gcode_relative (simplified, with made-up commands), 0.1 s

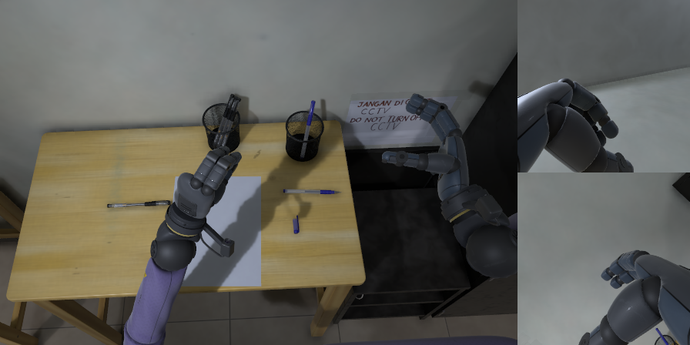R 541 23 462, 53 85 8, 84 -53 5, 83, tips 17 -11 104, 26 92 107, 7 92 107. L 542 278 421, 77 -57 30, 30 -9 -95, 20, tips 19 -1 106, 26 -36 98, 7 -36 98. Camera 168 247 1012, 50 -2 -87, -5 -100 -1

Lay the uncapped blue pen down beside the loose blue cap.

T2 G91 G1 X3.3 Y-10.0 Z-13.2 A4.0 B-1.0 C-1.5 S19.9
